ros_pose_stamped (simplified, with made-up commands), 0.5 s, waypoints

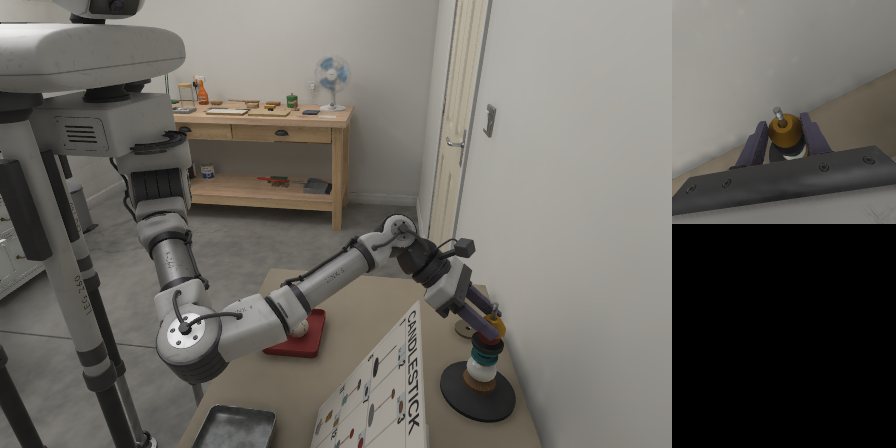R 887 -121 166, 79 -23 -57, -28 -96 1, 45. Base. Camera 695 -685 617, -13 89 -44, 99 14 0
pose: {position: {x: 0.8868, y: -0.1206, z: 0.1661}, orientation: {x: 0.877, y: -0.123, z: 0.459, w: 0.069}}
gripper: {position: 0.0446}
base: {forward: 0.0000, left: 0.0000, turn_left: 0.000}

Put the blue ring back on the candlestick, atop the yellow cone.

pose: {position: {x: 0.8772, y: -0.1180, z: 0.1686}, orientation: {x: 0.878, y: -0.123, z: 0.458, w: 0.068}}
gripper: {position: 0.0615}
base: {forward: -0.0001, left: 0.0000, turn_left: 0.000}
